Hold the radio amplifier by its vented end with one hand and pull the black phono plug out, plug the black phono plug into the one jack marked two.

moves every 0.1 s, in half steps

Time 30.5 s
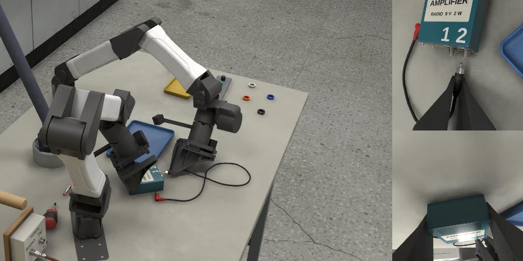C533 R482757582547586521461499592069 L508760593477579443470550581010

hold
hold
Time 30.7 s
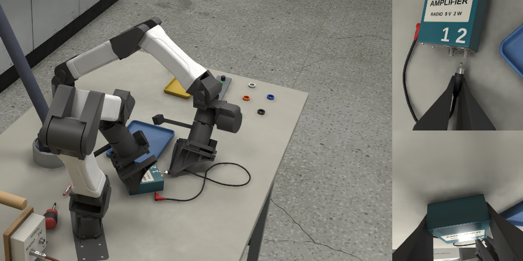C533 R482757582547586521461499592069 L508760593477579443470550581010

hold
hold
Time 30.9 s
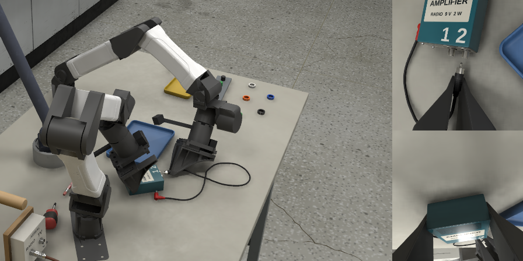C533 R482757582547586521461499592069 L508760593477579443470550581010

hold
hold
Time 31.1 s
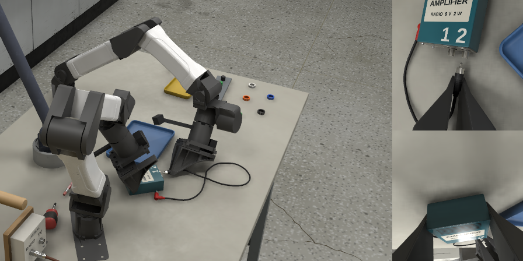C533 R482757582547586521461499592069 L508760593477579443470550581010

L498492500500500496500
L496490500500500494500
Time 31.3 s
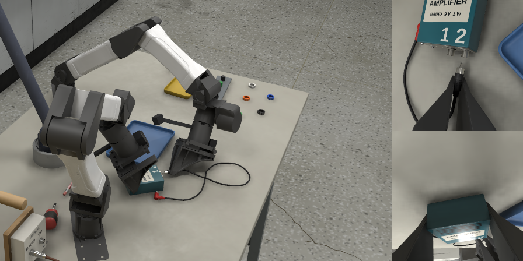C533 R482757582547586521461499592069 L508759594478579443471550581010

L494490498
L494490496498500500500
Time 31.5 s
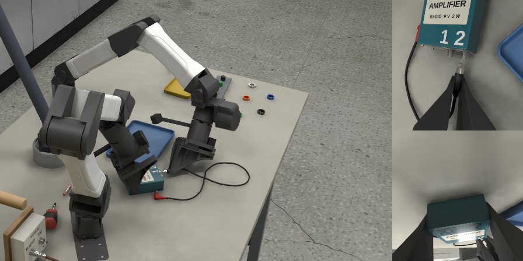C533 R482757582547586521461499592069 L507759594479579443471551581010

L492494497
L490494497
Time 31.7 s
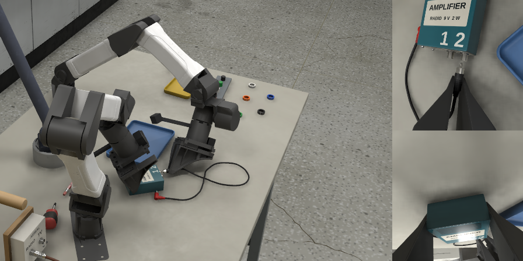C533 R482757582547586521461499592069 L507759593478579443471551581010

L488494497500500502500
L481492493500502504500
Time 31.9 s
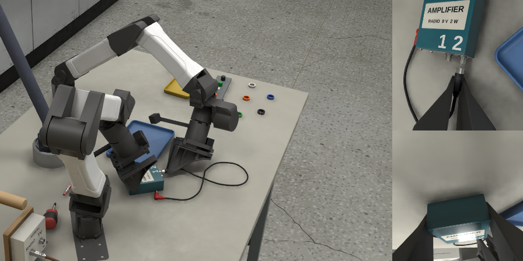C533 R482757582547586521461499592069 L506759593477579443470550581010

L469490490499504510500
L455488487497506516500
L453486485497506516500
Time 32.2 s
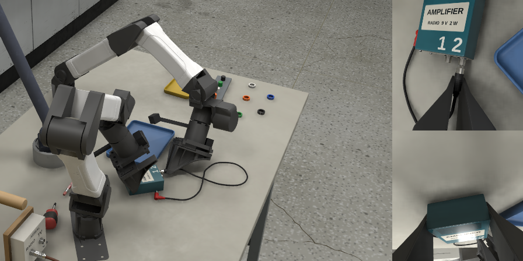C533 R482757582547586521461499592069 L505759593476579443470550581010

L457486487497506516500
hold
hold
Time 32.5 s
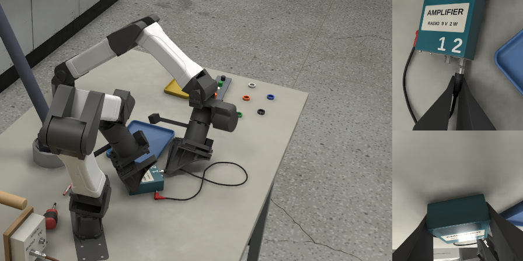C533 R482757582547586521461499592069 L505759593476579443470550581010

R483538457479500510500 L412480476494512528500
R484550439471500510500 L369472467489516541500
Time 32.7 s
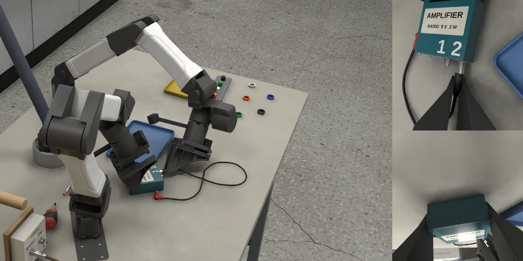C533 R482758581547586520461499592069 L503759593476578442470551581010

R487552435471500510500 L339466465484520551500
R492552436472502508500 L311458461483526565500
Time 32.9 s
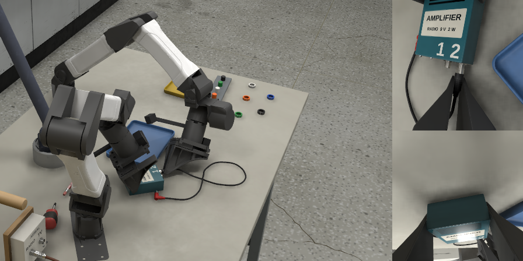C533 R482758581546586520460500592069 L502759592477576439472555579010

R494552438472504506500 L295454460483528575500
R498552440474506504500 L287450459484530579500
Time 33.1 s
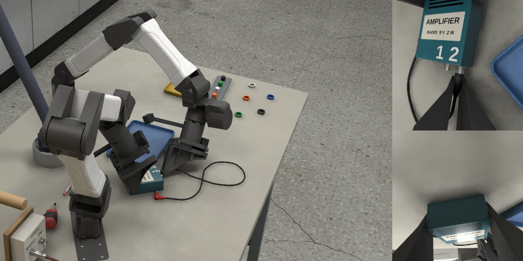C533 R482758581546586520460500592069 L501759592478575437473557577010

R500550442474506502500 L279448459484532585500
R500550444 L273446460482532591500
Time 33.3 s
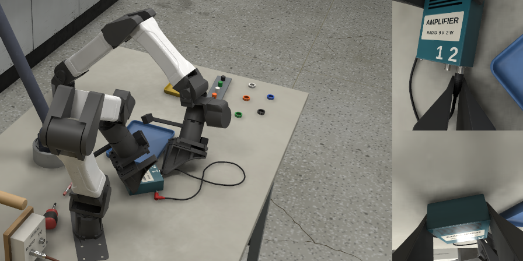C533 R482758581546586520460500592069 L501759592480574435474560576010

L275446462482532593500
L279448463482532593500
